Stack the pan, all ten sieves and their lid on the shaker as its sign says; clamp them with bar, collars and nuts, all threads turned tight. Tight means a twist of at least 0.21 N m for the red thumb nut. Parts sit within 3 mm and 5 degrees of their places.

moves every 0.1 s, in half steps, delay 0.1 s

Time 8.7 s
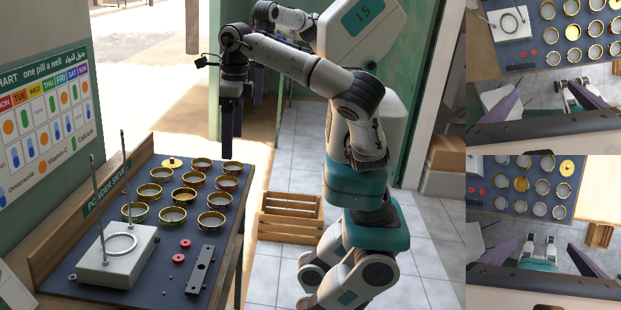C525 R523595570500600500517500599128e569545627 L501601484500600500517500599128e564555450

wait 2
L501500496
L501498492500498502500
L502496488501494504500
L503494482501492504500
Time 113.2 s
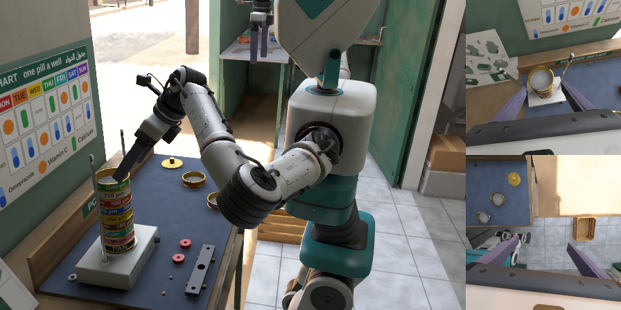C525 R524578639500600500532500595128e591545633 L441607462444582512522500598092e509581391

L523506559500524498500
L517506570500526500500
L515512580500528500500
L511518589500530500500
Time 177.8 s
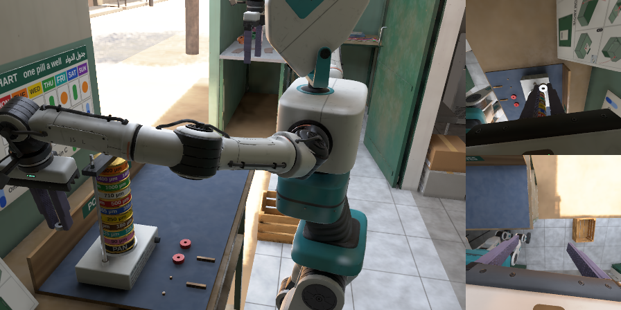C525 R519578641500600500532500595128e585545635 L414621427502597524401499513021e485571411

L540408505
L537408506498502500500
L537408506
L538408513e514456513
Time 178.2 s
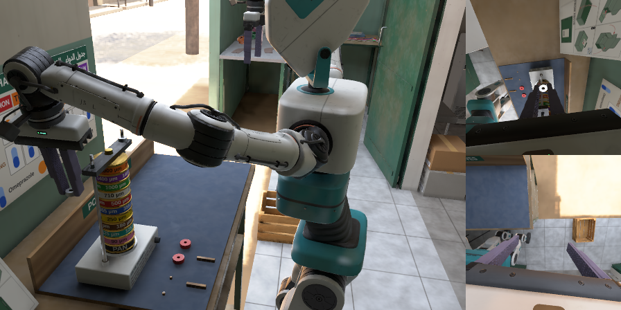C525 R519578641500600500532500595128e585545635 L421603427503597523401500514021e490564410

L534416526e519442521
L522446552500502498500e512454522
L506478572502504498500e499476520
L495502568504504499500e493494515
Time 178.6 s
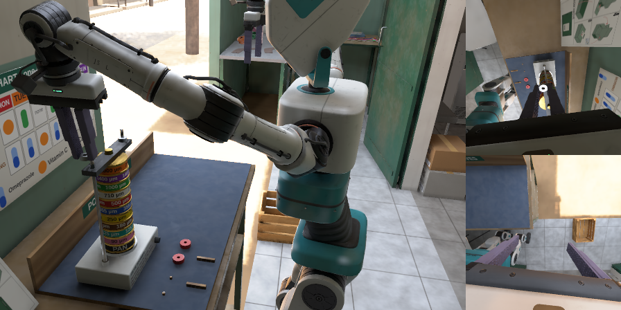C525 R519578641500600500532500595128e585545635 L428585436503597522401500515021e493554414

L492510549
L496508526
L501500508502500500500
hold
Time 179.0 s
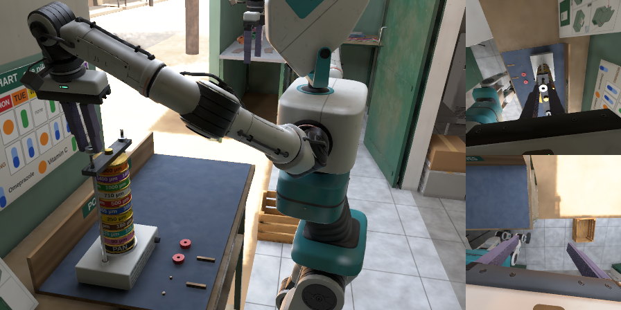C525 R518578641500600500532500595128e585545635 L427587445504597524401500517021e491553416

L500500500
L498502500
L498508500
L498514500
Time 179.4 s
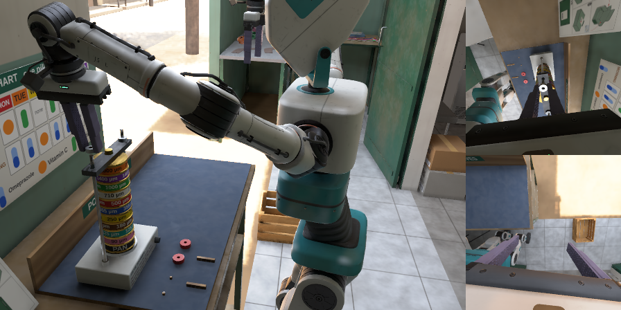C525 R519578641500600500532500595128e585545635 L427587445504597524401500517021e492553416

L500516500
L500514498
hold
hold
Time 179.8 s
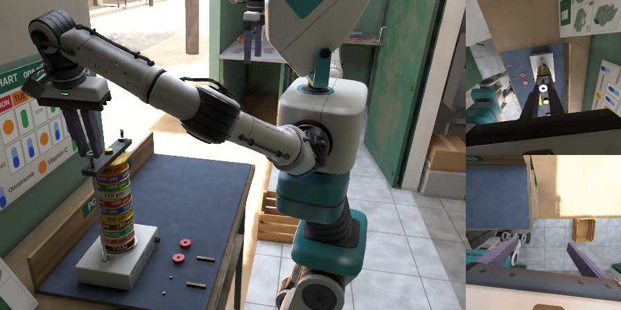C525 R519578641500600500532500595128e585545635 L427590444504597524401500517021e492554415

hold
L500514500
L500530500
L500532500
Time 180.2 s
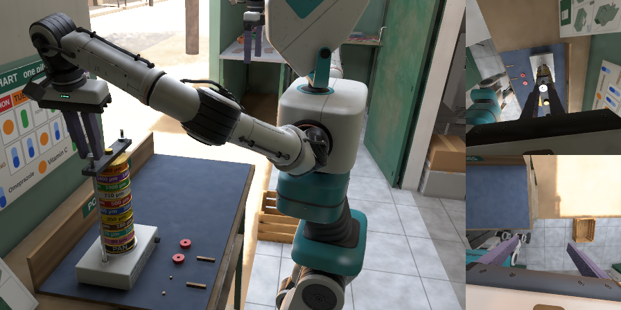C525 R519578641500600500532500595128e585545635 L427591445504597524401500517021e492555414

L500526500
L500514500
hold
hold
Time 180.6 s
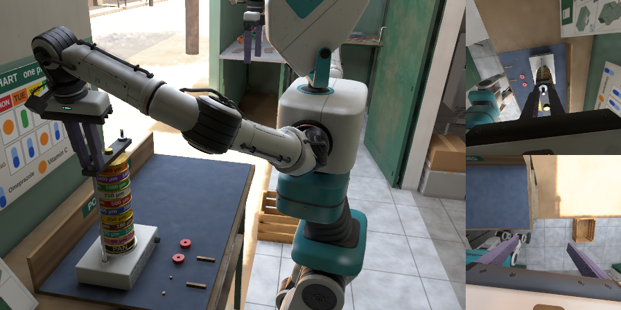C525 R519578641500600500532500595128e585545635 L427596445504597524401500517021e492558411

hold
L500502500500500500527
hold
hold
hold
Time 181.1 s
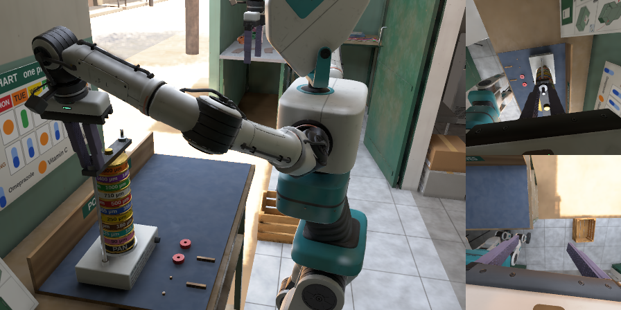C525 R519578641500600500532500595128e585545635 L427596445504597525401500517021e493558411

L500500500
hold
L500484498491500503500
L499460494475500504500
